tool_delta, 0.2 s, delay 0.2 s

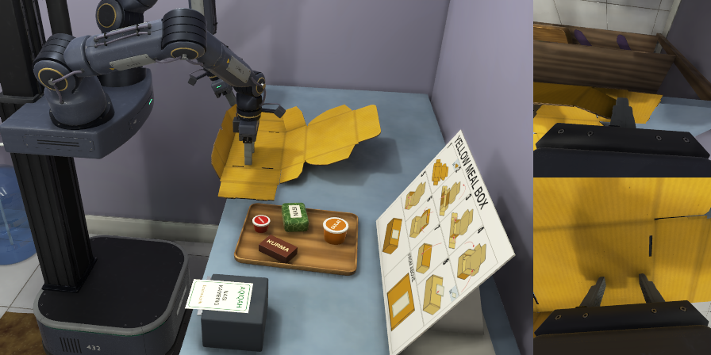R -37 778 1373, 1 100 0, -7 0 -100, 60. L -85 746 1622, 44 90 -5, 10 0 100, 0. Base. Camera 1593, 1 53 85, 100 -2 0

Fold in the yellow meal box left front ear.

R498501505500499500501 L471459499 B500500500
